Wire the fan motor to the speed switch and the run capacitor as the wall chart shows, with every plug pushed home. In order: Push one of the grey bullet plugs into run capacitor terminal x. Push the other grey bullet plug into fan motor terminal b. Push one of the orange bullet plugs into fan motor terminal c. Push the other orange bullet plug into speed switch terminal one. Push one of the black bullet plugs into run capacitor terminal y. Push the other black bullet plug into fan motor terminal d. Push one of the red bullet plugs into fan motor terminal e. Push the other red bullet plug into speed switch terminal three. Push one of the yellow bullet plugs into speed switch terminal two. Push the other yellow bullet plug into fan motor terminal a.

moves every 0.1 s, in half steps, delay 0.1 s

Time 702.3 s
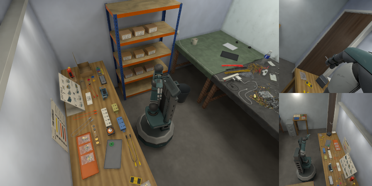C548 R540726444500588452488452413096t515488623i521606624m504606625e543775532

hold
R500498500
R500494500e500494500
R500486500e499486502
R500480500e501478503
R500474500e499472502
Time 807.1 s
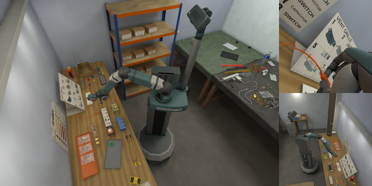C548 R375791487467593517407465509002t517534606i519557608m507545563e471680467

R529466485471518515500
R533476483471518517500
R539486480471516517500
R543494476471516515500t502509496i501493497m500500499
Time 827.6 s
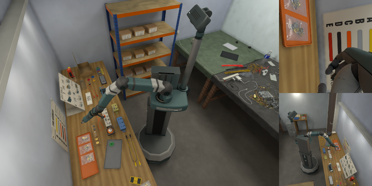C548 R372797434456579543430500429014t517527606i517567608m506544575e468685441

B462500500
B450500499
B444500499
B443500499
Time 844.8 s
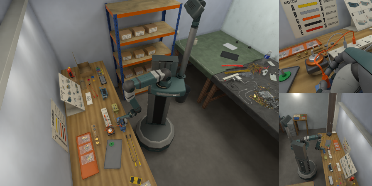C548 R453816424475559423405500531002t517534607i518558609m506544574e479701448

Rt501501498i501497498m500500498
Rt501502498i501496498m500500497
Rm500500497
R500498500t500503499i500496499m500500497
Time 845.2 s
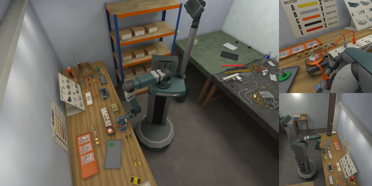C548 R453816424475559423405500531002t518534606i519557608m506544571e479702448

Ri500496498m500500497
Rm500500497
Rt500505498i501494497m500500497
Rt501512494i502488493m500500497
Rt502520488i504481487
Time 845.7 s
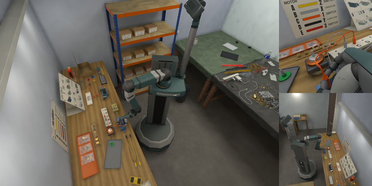C548 R453816424475559423405500531001t517534606i519556608m506544567e479701448

R500500502496502502500t503522486i502480485m500501498
R500500502490504506500t504523486i500481486m500501498
R502506502i503480485m500501498
R502510502m500500498
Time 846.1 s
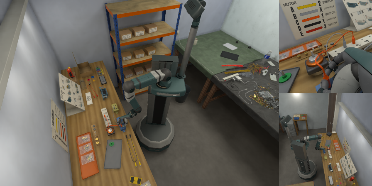C548 R453816424472554421405499533000t517535605i519555607m506545564e479704448

R502512502
R504514502
R504516502
R506518502500500498500
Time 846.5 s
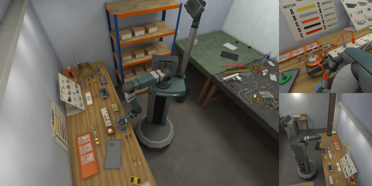C548 R453817424472554421406499533000t518536605i519555607m507545563e479705448

hold
hold
hold
R506506502t501512494i502488493
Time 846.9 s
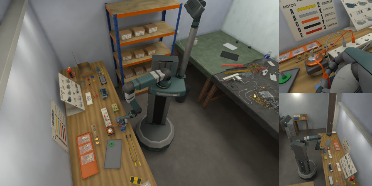C548 R453817424472554421406499533000t519536604i519555607m507545563e479706448

R506500502t499500500i500499500
R504498502t500498500i500501500
R504500500t500495501i499503499
Rt500493501i499508499m500499503
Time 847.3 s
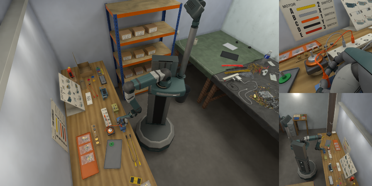C548 R454817424472555421406499533003t519533605i519558608m507545563e479705448

Rt499493501i499508499m500500506
Rt499499500i499506500m500499507
Ri499501500m500500506
Rt500502500i500499500m500500505
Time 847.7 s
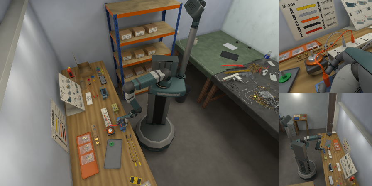C548 R454817424472554421406500533011t518529606i517566607m507543571e479705448

hold
R500492500t500497500i500502500
R500480502t499497500m500500501
R502468504
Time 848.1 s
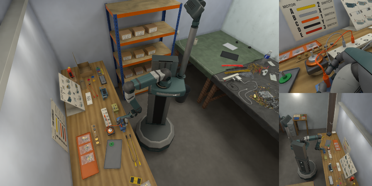C548 R454815424472554421406500533013t518527606i518567607m507544574e479703448

R504460508500502500500
R505456514
R507456522500504500500
R509454524500504500500
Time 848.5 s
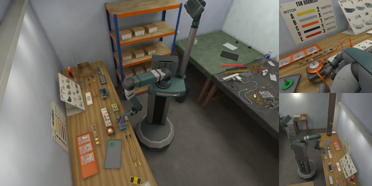C548 R455806427471555422406500535014t517526606i517567607m507544574e479694450

R509452522500504500500
R508452512502500500500
R508456502506496500500
R510468490512492500500
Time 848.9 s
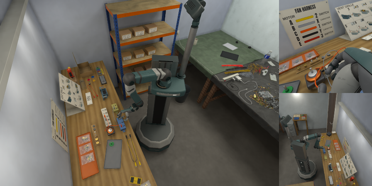C548 R457796430470556423406499535014t517526606i517567607m507544574e480684453

R513488480518486499500
R515506473522482497500
R517516471526478497500
R519516469528476499500
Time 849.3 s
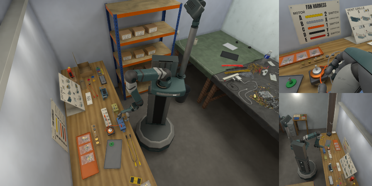C548 R461797425482570431402495520014t517526606i517567607m507544574e484678450

R521516469526476499500
R521514469526476499500
R521514469526474499500
R523514469526474499500
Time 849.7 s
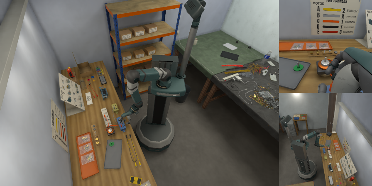C548 R465800420492581442400493504014t517526606i517567607m507544574e488674446

R523518471526474499500
R521520473524474499500
R521524475524474499500
R519528477524474499500
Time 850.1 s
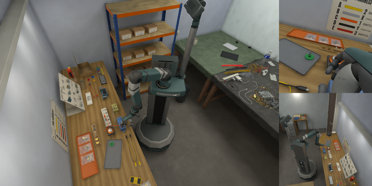C548 R470805415503590457402495483014t517526606i517567607m507544574e492672442

R517532477524474499500
R515536481520478499500
R513540486514482499500
R508540490508488500500
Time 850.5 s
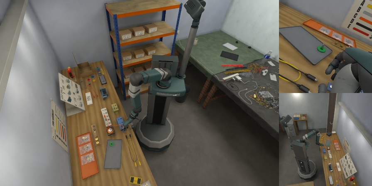C548 R473813411509596472406499467014t517526606i517567607m507544574e493676438

R504538494504494500500
R502528498
R500514500
R500504502500500500500
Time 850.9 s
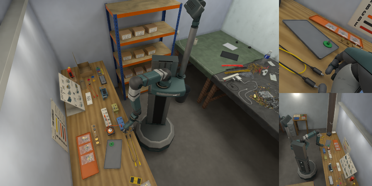C548 R474819411510596474407500464014t517526606i517567607m507544574e492681436

hold
hold
R509506486500496500500
R517514475500492500500
R521520469500490500500
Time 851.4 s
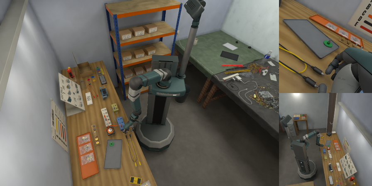C548 R475820409510596474407500462014t517526606i517567607m507544574e493683434

R521524471500492500500
R515526481500494500500
R508528490
R502524496
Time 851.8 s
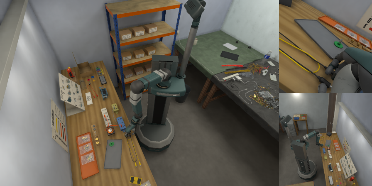C548 R478825404512596475409500458014t517526606i517567607m507544574e495688431

R500520500
R500512500
hold
hold
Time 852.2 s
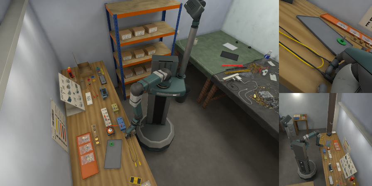C548 R478829404512596475409500457014t517526606i518567607m507544574e494691430

Rt501504501i500496501
R500502500
Ri501495500
Rt500503500i501495500
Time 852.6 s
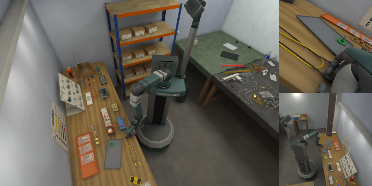C548 R478829404512596475410500457010t518529606i518564608m507544574e495691430

Ri501495500
Rt499499500i500495500
Rt499497500i500495500
Ri500495500
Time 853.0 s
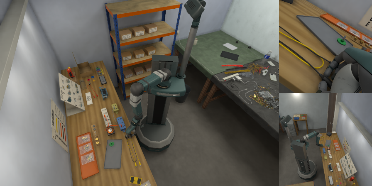C548 R478829404512596475409500457005t518530606i518558608m507544574e494691430

Ri501495500
Ri501495500
Rt500501500i500500499
Rt501504499i500499498m500500497
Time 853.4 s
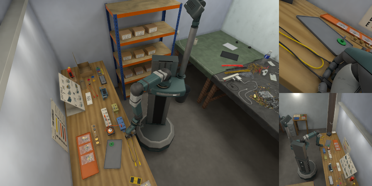C548 R478829404512596475409500457005t517528606i519553608m507544574e494691430

hold
Ri500497499m500500497
Rt500502500m500500497
Rm500500497
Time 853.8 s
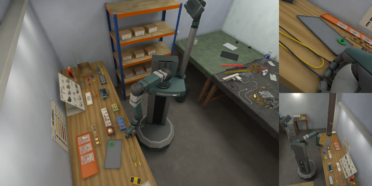C548 R479829404512596475409500457003t518531606i519554607m507544571e494691430

Rm500500497
R494496488504494502500
R485488467510482504500m500500497
R478482451516474509500t500501499
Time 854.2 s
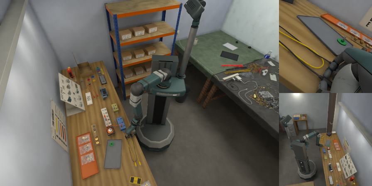C548 R478828402511597478411500454003t518532606i519555608m507544567e495689430

R478480449516472511500t500500499i501497498m500500499
R478480451516472511500m500500501
R478480455516472511500
R478482455516470513500i500498499m500500502
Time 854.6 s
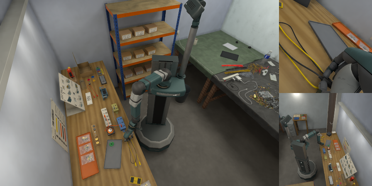C548 R472824391507600493424500435003t518531606i519554608m507544566e498685428

R478486457513470515500
R478492459511472514500
R477496461511472514500
R479498465511472514500
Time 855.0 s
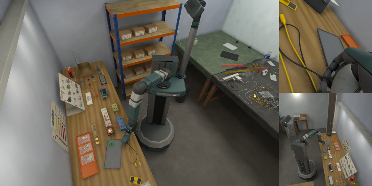C548 R467822383496600503440500420003t518531606i519555608m507544568e500685427

R479498467509474516500
R477498467509474516500
R477498469509474516500
R479500471507476518500
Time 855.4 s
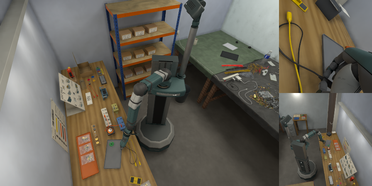C548 R462821377485599508454500411003t518531606i519555608m507544568e501687426

R479500473505476518500
R479498473505478518500
R479498477505478518500
R479500479505480518500
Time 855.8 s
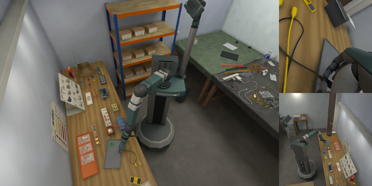C548 R457821371471595509471500404003t518531606i519555608m507544568e501691425

R477502481503480518500
R477504483503482518500
R479510485503482518500
R478512487501484520500
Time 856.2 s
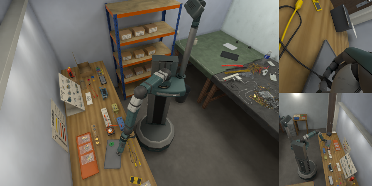C548 R451822367457590507484500401003t518531606i519555608m507544568e500695424

R478514489501486520500
R476514491501486520500
R476514493501488520500
R478514495501488518500
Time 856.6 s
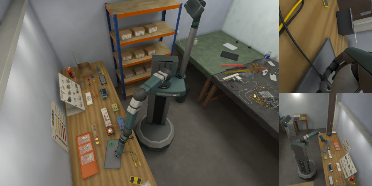C548 R446824365444583503495500400003t518531606i519555608m507544568e499701424

R480514497501490518500
R484510497499492516500
hold
R496502500
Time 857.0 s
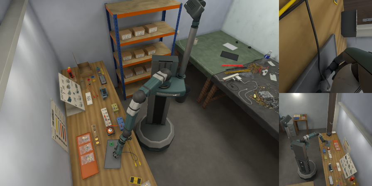C548 R442826364434576499502500400003t518531606i519554607m507544568e499705424

hold
Rt499501500
Ri500498499
Ri500499500
